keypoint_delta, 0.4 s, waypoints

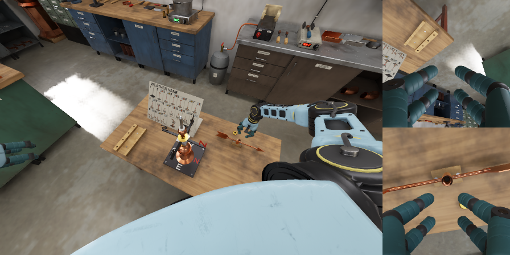R 350 724 425, -2 100 -3, -81 0 59, 31, tips 19 -24 131, 19 23 131, -19 24 131, -19 -24 131. L -525 383 147, -17 87 47, -94 0 -34, 21, tips 19 19 131, 19 -19 131, -19 -19 131, -19 19 131. Base. Camera 853, 0 84 54, 100 0 0

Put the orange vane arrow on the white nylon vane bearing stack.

R487552484506500515513500510t500501500i500499500m500499500r500500500 L500500500504500502496500499i500500500m500499500r500500500 B500500500
